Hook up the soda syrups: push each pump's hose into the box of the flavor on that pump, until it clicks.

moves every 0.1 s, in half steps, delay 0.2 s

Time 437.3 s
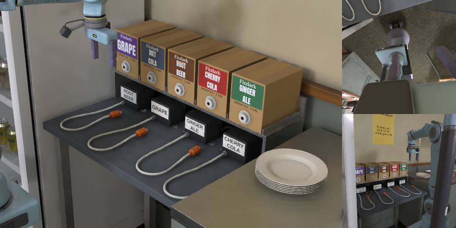C527 R450654642500600500570500428072e378606605

hold
B505500500
B516500500
B526500500
B528500500
B518500500
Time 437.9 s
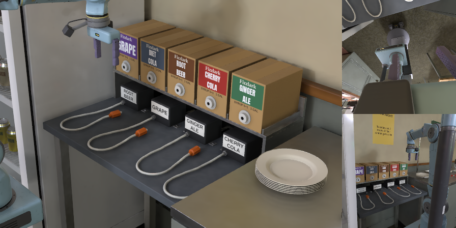C527 R453654645500600500570500428072e380606606

hold
hold
hold
hold
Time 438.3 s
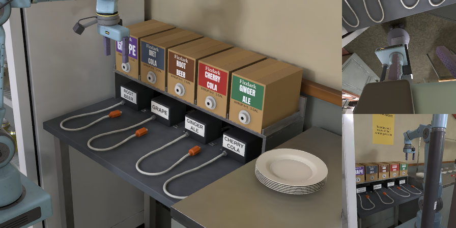C527 R458654649500600500570500428072e386606612

hold
R504524517502500496472
R510550533507498495500
R513570548509498493500
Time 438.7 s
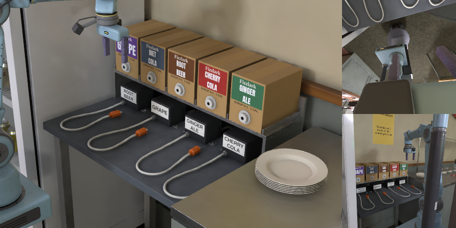C527 R458654649500600500570500428072e385606612

R514578552509500491500
R514582556509498489500
R516584558511498489500
R516584558511498489500
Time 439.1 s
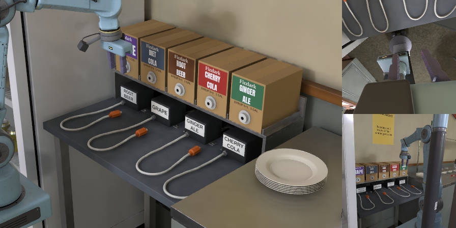C527 R461670660506600506571500429044e388606615

R516584558511498489500
R516584558511500489500
R516584558511500489500
R516584558511498489500
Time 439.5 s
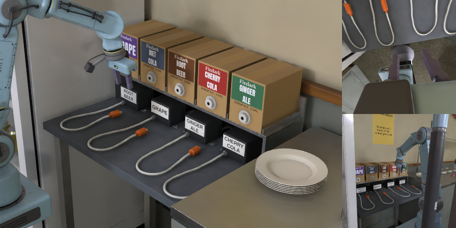C527 R464688672513598514572500430044e394608621

R516584558511498489500
R516582558511498489500
R516584558511498489500
R516586558511498489500
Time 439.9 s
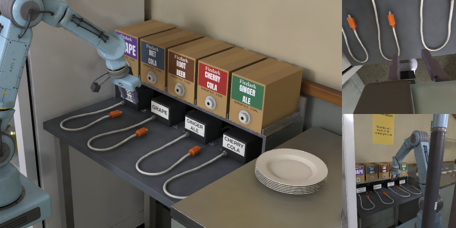C527 R468707685520596522573500431044e402612630

R514584558511500489500
R514580556509500491500
R513574550507500495500
R510556537504500496500
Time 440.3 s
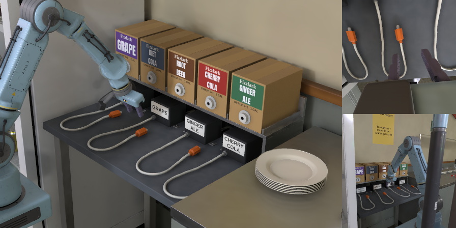C527 R471725697527592529573500432044e412619642

R507538525
R504520515
hold
R500502500
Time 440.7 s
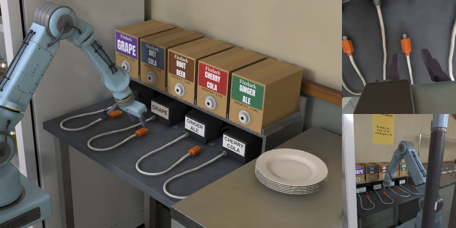C527 R473736705529591531573500432044e420627651

hold
hold
hold
R505516507
R511534511
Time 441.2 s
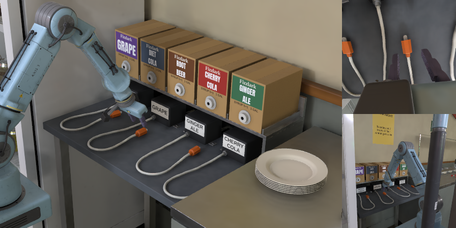C527 R473737705529591531573500432044e420628652

R513548511500502500500
R510548505
R508540501
R506528497
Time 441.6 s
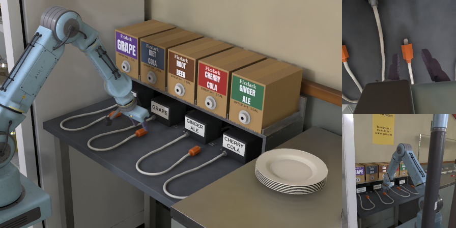C527 R475743707529591531573500432044e424632655

R502514498
hold
hold
R500500500500500500460
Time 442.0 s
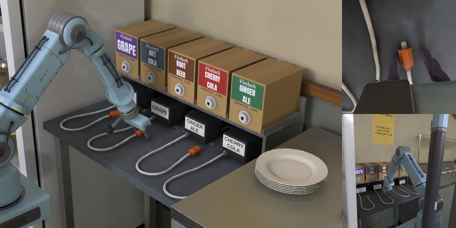C527 R476749706529591531573500431044e428636657

R500500500500500500460
R500500500500500500460
R500500500500500500465
hold
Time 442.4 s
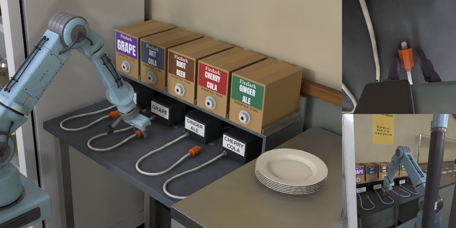C527 R476749706529591531573500431029e428636657

hold
R500494500
R498472500
R491446505
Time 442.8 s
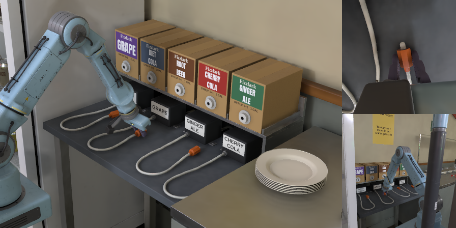C527 R476749706529591531573500431024e428636657

R477430524
R463428546
R455440561498502500500
R450450569500504502500
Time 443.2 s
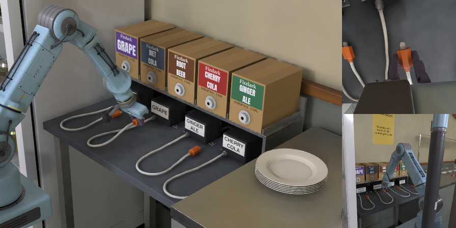C527 R473737710529590531573500431024e421630656

R448456573
R448456573500502500500
R448456573
R450456573500502500500
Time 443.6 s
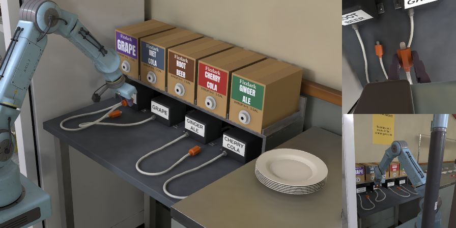C527 R462726725529591531571500430024e406627662

R456460570
R465464567500502500500
R486474555
R502488538
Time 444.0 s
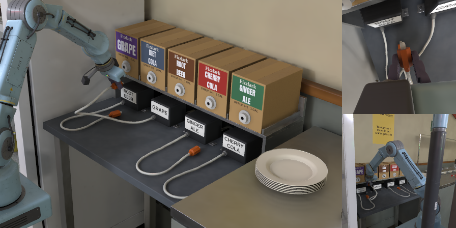C527 R452717741530590530571500429024e395629668

R510496521
R507498509
R506500505
hold
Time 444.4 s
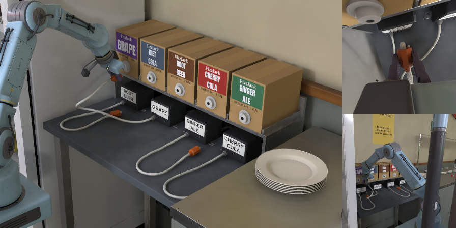C527 R452714749530590530570500429024e394632673

hold
hold
R494494519
R487488541500502502500
R486488551
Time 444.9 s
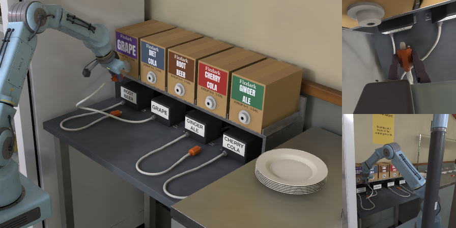C527 R452714749530590530570500429024e394632673

R493490547500502500500
R500492538
R505496527
R512498515
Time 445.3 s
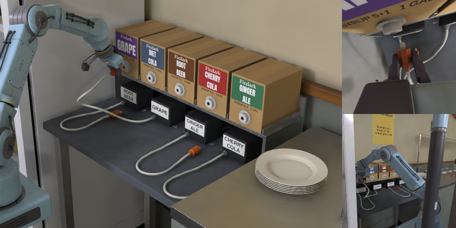C527 R450712758530591529569500428024e393637678

R513498513
R513500513
R515500514
R515500512
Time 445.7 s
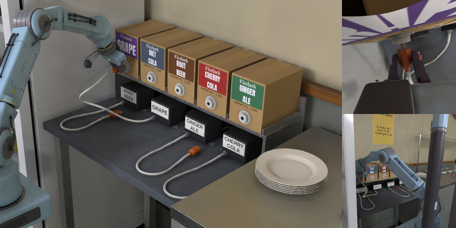C527 R452711763530591530569500428024e395641681

R515500512
R515500512
R511500509
R511500509
